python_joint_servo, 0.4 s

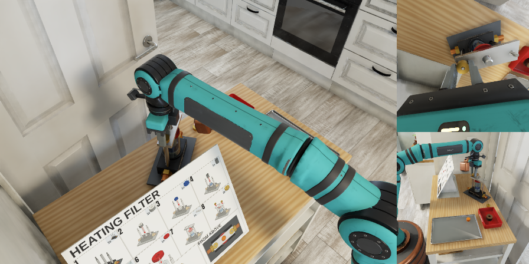R joints -26 15 72 0 93 157, 735 325 186, 0 0 -100, 76 -65 0, 27. Camera 154 507 893, 59 -30 -75, -45 -89 0
arm.servo_j([-0.449, 0.263, 1.259, -0.001, 1.615, 2.732])
arm.gripper.move(0.027)

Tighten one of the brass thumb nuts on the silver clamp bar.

arm.servo_j([-0.450, 0.262, 1.259, -0.001, 1.617, 2.925])
arm.gripper.move(0.038)
